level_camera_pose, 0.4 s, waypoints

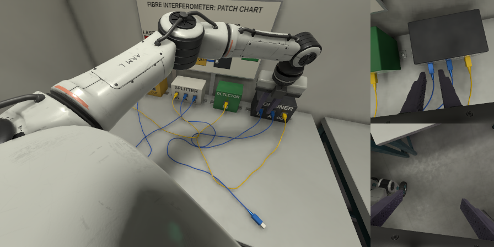R 534 221 -315, 0 100 0, 71 0 -71, 128. L 310 378 459, 11 95 29, 93 0 -36, 27. Base. Head 45 45. Camera 454, 0 71 71, 100 0 0
R633555171500600500571500429128 L578594365511595529593500464027 B500500500 E500500

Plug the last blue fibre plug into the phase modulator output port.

R634555171 L569592342519597516564500423027
